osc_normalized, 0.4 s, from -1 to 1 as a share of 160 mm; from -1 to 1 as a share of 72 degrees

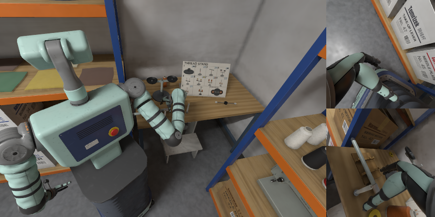R 53 -501 890, 1 0 -100, 100 -6 1, 81, tips 13 -10 103, 20 88 105, 6 89 106. L 194 262 505, 7 -90 -43, -42 -42 81, 81, tips 13 10 103, 18 -89 104, 3 -89 105. Base. Camera -487 74 1657, 50 -51 -70, -67 -74 6

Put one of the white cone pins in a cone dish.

[-0.003, 0.000, -0.010, 0.000, 0.000, 0.000, -0.44, 0.001, 0.105, 0.008, -0.004, -0.079, 0.004, -0.001, -0.098, -0.001, 0.000, 0.000, 0.000, 0.000, 0.000, 0.000, -1.00, 0.000, 0.000, 0.000, 0.000, 0.000, 0.000, 0.000, 0.000, 0.000, 0.000, 0.000, 0.000]
